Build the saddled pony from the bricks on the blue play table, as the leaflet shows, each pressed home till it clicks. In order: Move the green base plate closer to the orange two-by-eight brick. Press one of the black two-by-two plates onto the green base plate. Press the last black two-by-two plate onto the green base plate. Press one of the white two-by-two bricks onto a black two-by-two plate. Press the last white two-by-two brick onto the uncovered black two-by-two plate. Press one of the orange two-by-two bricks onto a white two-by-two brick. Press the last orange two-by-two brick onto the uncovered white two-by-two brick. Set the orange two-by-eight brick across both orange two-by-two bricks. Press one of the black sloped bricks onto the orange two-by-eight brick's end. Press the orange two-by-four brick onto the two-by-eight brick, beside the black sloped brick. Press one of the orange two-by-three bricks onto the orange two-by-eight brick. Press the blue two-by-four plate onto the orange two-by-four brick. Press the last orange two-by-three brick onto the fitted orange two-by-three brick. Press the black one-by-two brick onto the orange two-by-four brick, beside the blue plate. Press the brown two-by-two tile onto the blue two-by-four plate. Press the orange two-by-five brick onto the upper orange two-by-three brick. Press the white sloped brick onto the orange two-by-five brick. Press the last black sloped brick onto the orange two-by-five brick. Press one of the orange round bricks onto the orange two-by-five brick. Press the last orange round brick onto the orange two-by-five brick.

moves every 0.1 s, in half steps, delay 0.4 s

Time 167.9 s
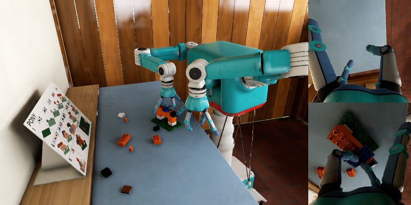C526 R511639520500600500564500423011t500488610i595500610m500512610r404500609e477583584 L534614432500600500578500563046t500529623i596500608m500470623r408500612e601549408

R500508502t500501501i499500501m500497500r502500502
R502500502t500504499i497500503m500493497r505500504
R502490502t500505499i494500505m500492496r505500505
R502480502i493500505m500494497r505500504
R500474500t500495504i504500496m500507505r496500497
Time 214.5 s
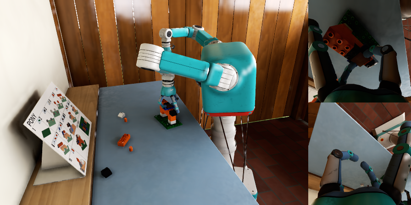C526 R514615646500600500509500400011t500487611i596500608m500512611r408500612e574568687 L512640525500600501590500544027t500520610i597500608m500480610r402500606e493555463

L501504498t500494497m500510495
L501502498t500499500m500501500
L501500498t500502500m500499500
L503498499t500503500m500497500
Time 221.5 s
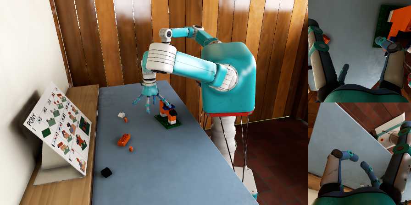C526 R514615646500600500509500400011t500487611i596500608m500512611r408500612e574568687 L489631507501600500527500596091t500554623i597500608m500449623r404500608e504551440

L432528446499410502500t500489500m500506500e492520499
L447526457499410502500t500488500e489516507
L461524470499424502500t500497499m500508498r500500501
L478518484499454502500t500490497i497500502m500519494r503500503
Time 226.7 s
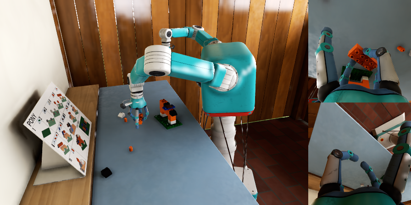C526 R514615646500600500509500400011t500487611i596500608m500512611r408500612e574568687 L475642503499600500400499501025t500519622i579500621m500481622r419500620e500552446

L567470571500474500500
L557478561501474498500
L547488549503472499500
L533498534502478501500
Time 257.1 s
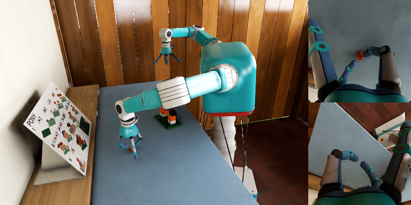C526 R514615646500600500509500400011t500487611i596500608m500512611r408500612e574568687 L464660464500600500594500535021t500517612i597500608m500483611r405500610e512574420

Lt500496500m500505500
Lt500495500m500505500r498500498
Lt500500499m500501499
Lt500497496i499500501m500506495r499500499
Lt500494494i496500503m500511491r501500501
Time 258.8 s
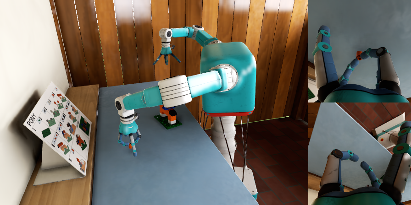C526 R514615646500600500509500400011t500487611i596500608m500512611r408500612e574568687 L464656464500600500594500535010t500512612i581500619m500488611r420500619e513572419

L502506501
L502514501
L501514498
L501512498
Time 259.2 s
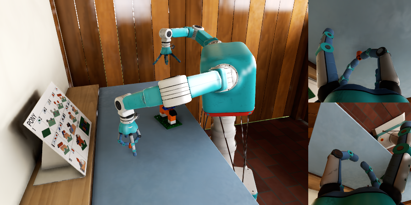C526 R514615646500600500509500400011t500487611i596500608m500512611r408500612e574568687 L464656464500600500594500535010t500512612i576500622m500488611r424500622e513572419

L502508501
L502504501
hold
hold
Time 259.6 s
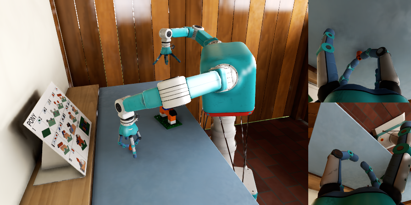C526 R514615646500600500509500400011t500487611i596500608m500512611r408500612e574568687 L464659463500600500594500535010t500512612i575500622m500488611r424500622e512573420

hold
Lt500495497m500507496
Lt500499500m500501500
Lt500502500m500498500
Lt500503500m500497500
Lt500505500i501500499m500496500r499500499
Li511500494m500497500r489500494
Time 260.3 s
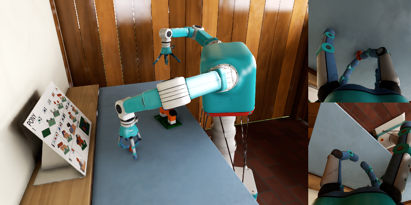C526 R514615646500600500509500400011t500487611i596500608m500512611r408500612e574568687 L464660464500600500594500535010t500512612i575500622m500488611r424500622e512574420

Li513500493r488500493
Lt500500499i513500492r489500493
Li509500493r490500493
Li506500495r491500493
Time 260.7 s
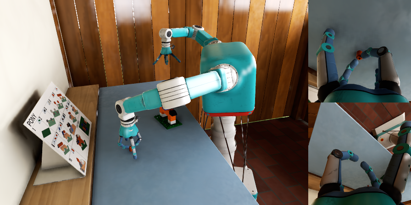C526 R514615646500600500509500400011t500487611i596500608m500512611r408500612e574568687 L464660464500600500594500535016t500515612i575500622m500485611r424500622e512574420

Li506500495
Lr496500497
hold
Lt500495500i502500498m500505500
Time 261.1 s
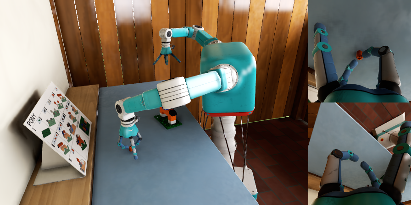C526 R514615646500600500509500400011t500487611i596500608m500512611r408500612e574568687 L464660464500600500594500535019t500516611i590500614m500484611r411500614e512574420

L500496500i501500499
Lt500495500m500506500
L502496501t500495500m500506499
Lt500495500m500506499
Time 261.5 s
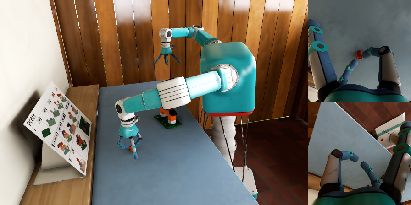C526 R514615646500600500509500400011t500487611i596500608m500512611r408500612e574568687 L464660464500600500594500535019t500516611i595500609m500484611r404500609e512574420

Lt500495500m500505500
Lt500498498m500504497
Lt500497496i497500503m500506494r502500502
Li496500503r504500503
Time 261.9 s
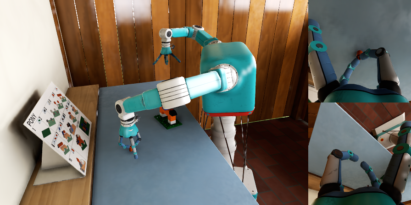C526 R514615646500600500509500400011t500487611i596500608m500512611r408500612e574568687 L464660464500600500594500535005t500509611i596500609m500490611r404500609e512574420

Lt500494496i495500504m500508495r504500503
L500494500i495500504m500509495r504500503
L501488498t500493496i495500504m500510494r505500504
L501482498i495500504m500511493r505500504
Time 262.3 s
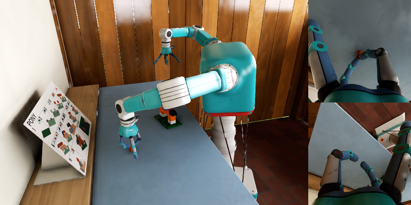C526 R514615646500600500509500400011t500487611i596500608m500512611r408500612e574568687 L464660464500600500594500535004t500509611i595500610m500491611r405500609e512574420

L502480501t500492495i495500503m500512492r506500504
L502482501t500492494i496500502m500513491r505500503
L502486501t500491493i496500502m500514490r505500503
Li494500503m500515489r506500503
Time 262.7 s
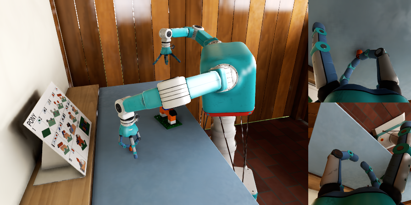C526 R514615646500600500509500400011t500487611i596500608m500512611r408500612e574568687 L464658463500600500594500535004t500508612i589500615m500491612r410500614e512573420

hold
Lt500490492i495500503m500515488r506500503
Li496500502
hold
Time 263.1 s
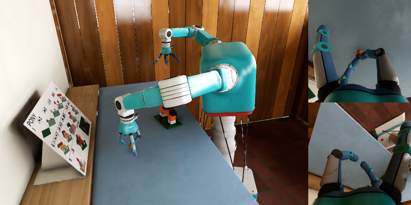C526 R514615646500600500509500400011t500487611i596500608m500512611r408500612e574568687 L464656464500600500594500535004t500508612i583500618m500491612r416500618e513572419

hold
L506480513500494500500
L515462530500488500500i499500501r502500501
L528456556500480500500
L537458578500474500500e482478523
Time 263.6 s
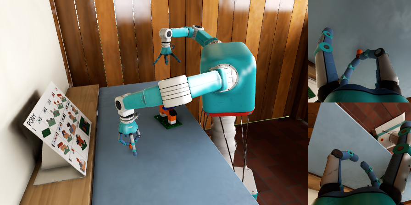C526 R514615646500600500509500400011t500487611i596500608m500512611r408500612e574568687 L464655464500600500594500535004t500508612i578500621m500491613r422500621e513572419

L543458592498470499500
L545456599497468501500
L546456602499468502500
L548456602500470500500
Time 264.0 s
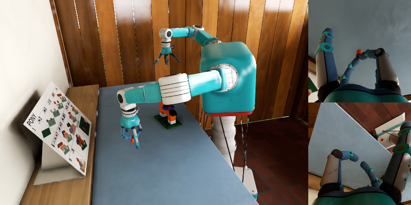C526 R514615646500600500509500400011t500487611i596500608m500512611r408500612e574568687 L467649471500600500590500543004t500508612i576500622m500491613r424500622e512570420

L548456602500470500500
L548458603500468500500e461472578
L547458600500468500500
L547456598500468500500
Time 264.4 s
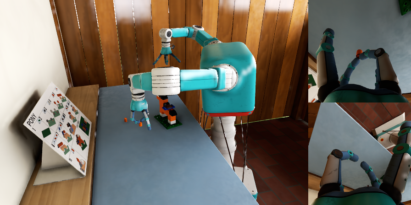C526 R514615646500600500509500400011t500487611i596500608m500512611r408500612e574568687 L477640492499600499578501563004t500508612i576500622m500491613r425500622e505566430

L544460590500468500500
L539466580499468502500
L532474568501468503500
L525482553502472501500
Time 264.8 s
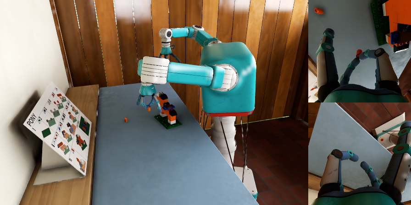C526 R514615646500600500509500400011t500487611i596500608m500512611r408500612e574568687 L487631514500600498561502579004t500508612i576500622m500491613r425500622e496560446

L516496533500482500500
L511506518500492500500
L506508508
L502504501
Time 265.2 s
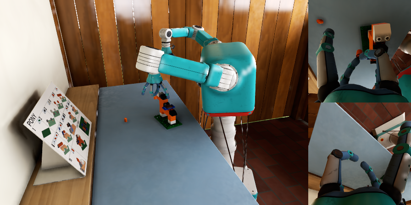C526 R514615646500600500509500400011t500487611i596500608m500512611r408500612e574568687 L495624533499600497540503591004t500508612i576500622m500491613r425500622e492556464

hold
hold
hold
hold
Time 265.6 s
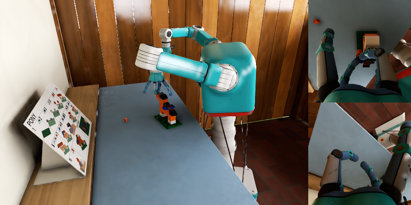C526 R514615646500600500509500400011t500487611i596500608m500512611r408500612e574568687 L497625538499600497532503595004t500508612i576500622m500491613r425500622e492556469

L502498501500498500500
hold
hold
hold
L506498502
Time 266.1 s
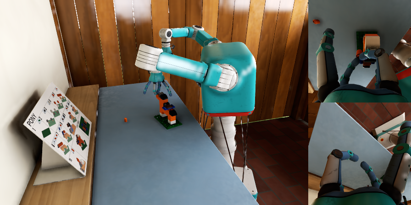C526 R514615646500600500509500400011t500487611i596500608m500512611r408500612e574568687 L497625538499600497532503595004t500508612i576500622m500491613r425500622e492556469

L511498504
L515496505
L516496508e503490511
L515498507
L513498504
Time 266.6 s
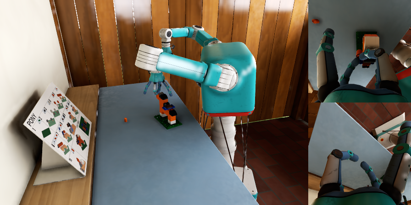C526 R514615646500600500509500400011t500487611i596500608m500512611r408500612e574568687 L497626538499600497532503595004t500508612i576500622m500491613r425500622e491556469

L511498504
L509496503
hold
hold
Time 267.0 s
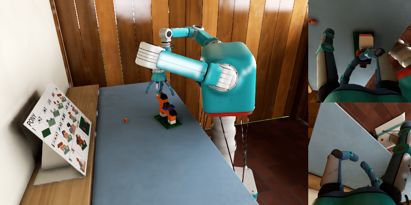C526 R514615646500600500509500400011t500487611i596500608m500512611r408500612e574568687 L501626539499600497531503595004t500508612i576500622m500491613r425500622e492554472

L502498501
hold
hold
hold
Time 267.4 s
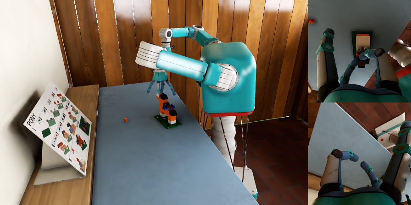C526 R514615646500600500509500400011t500487611i596500608m500512611r408500612e574568687 L502625540499600497532503595004t500508612i576500622m500491613r425500622e492554472

L501500498
L503502499
L503502499
L502504501
L502504501
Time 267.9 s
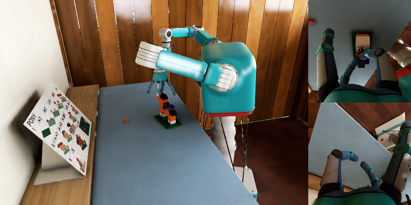C526 R514615646500600500509500400011t500487611i596500608m500512611r408500612e574568687 L502625540499600497532503595004t500508612i576500622m500491613r425500622e492554473

L501506498
L501508498
L500508500
L503510499
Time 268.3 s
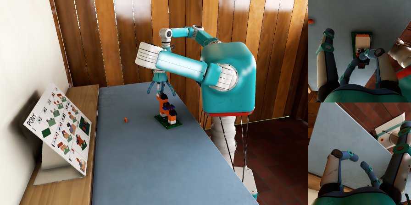C526 R514615646500600500509500400011t500487611i596500608m500512611r408500612e574568687 L502627540499600497532503595004t500508612i576500622m500491612r425500622e492555473

L503510499
hold
Lt500491494
hold
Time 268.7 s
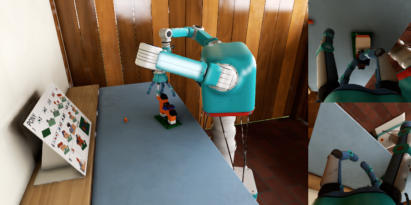C526 R514615646500600500509500400011t500487611i596500608m500512611r408500612e574568687 L502628540499600498531503595004t500508611i576500622m500490612r425500622e491555473

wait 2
L503506499t500496497m500509495
L503504499t500500499m500501500
L503502499t500502500m500499500
L503498499t500503500m500497500
Lt500504500m500495500
L501496498t500509501i506500497m500492500r494500497
L500492500t500510501i512500493r487500493
L502490501t500509501i514500491m500496500r486500492
L502486501i513500491r488500492
L503482499t500499500i510500493r491500493
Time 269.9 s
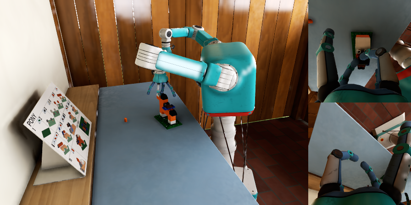C526 R514615646500600500509500400011t500487611i596500608m500512611r408500612e574568687 L502628540500600497532503595009t500510610i576500622m500488611r425500622e491556473

L503482499i506500495
L502486501r496500496
L500492500i501500499
Lt500499500i502500498
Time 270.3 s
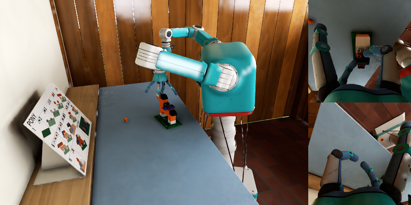C526 R514615646500600500509500400011t500487611i596500608m500512611r408500612e574568687 L502626540499600497532503595025t500521611i589500614m500482611r411500614e492555473

Li502500498
Li503500497
hold
Li503500497
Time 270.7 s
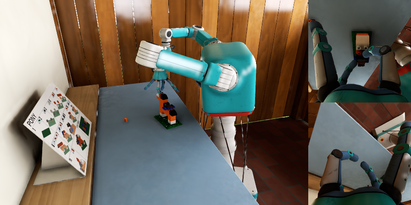C526 R514615646500600500509500400011t500487611i596500608m500512611r408500612e574568687 L502624540499600497532503595023t500518611i593500611m500482611r405500610e492554472

L502496501
hold
L498496499
L480492496
L454488491
L426492488
L404502485502498501500
L394518483e492526485
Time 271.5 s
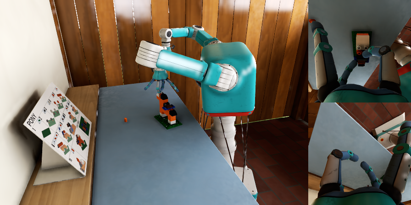C526 R514615646500600500509500400011t500487611i596500608m500512611r408500612e574568687 L502623540499600497532503595022t500518611i592500612m500482611r404500608e492553472

L392534483502500501500e490530499
L398554485502500501500
L408568484502498501500
L420570486
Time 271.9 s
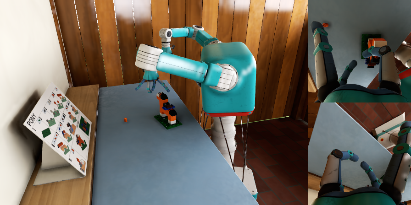C526 R514615646500600500509500400011t500487611i596500608m500512611r408500612e574568687 L486623538500600498531502595022t500518611i592500612m500482611r404500608e491557468

L432564490
L446552490502498501500
L460544493
L474532496
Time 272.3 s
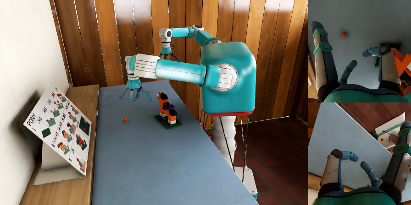C526 R514615646500600500509500400011t500487611i596500608m500512611r408500612e574568687 L464634534500600499530501595022t500518611i592500612m500482611r404500608e489566469

L488522498
L496512499
hold
L502498501
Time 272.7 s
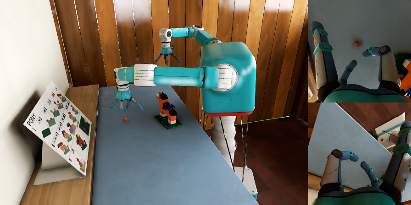C526 R514615646500600500509500400011t500487611i596500608m500512611r408500612e574568687 L452646532500600500529500596022t500518611i592500612m500482611r404500608e487575472

hold
hold
L504510501
L503524503
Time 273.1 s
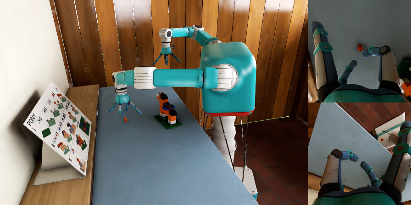C526 R514615646500600500509500400011t500487611i596500608m500512611r408500612e574568687 L449651532500600500529500596022t500518611i592500612m500482611r404500608e486578473

L501530503
L500528500
L503522499
L502514501
L502506501
